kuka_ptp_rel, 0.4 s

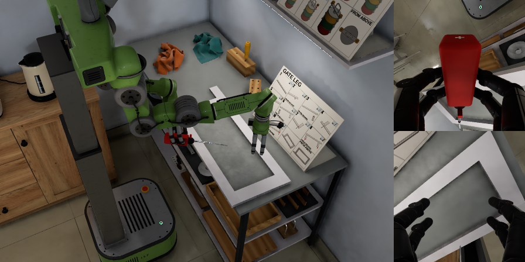R joints 16 9 73 17 42 -122 152, 568 -335 154, 0 0 -100, -58 -82 0, 94, tips 19 -55 147, 18 55 147, -18 55 146, -18 -55 147. L joints -49 -46 75 74 46 -99 -44, 285 -135 110, 3 -43 -90, 56 75 -35, 34, tips 20 25 144, 18 -26 144, -18 -24 144, -18 26 145. Torso joints 743. Base. Camera -163 -1266 1463, 29 62 -73, 90 -43 -1

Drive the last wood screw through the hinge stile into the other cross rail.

R: PTP_REL {A1 -0.22, A2 -1.34, A3 1.47, A4 0.40, A5 0.18, A6 -0.48, A7 0.49}
R: GRIP(93.9)
L: PTP_REL {A1 -0.12, A2 -1.03, A3 0.10, A4 1.04, A5 -0.16, A6 0.20, A7 -0.02}
L: GRIP(19.3)
L: SET_ring({ring_x 1.0, ring_y 0.0, ring_z 0.0})
SET_base({forward -18.1, left 11.0, turn_left 3.89})
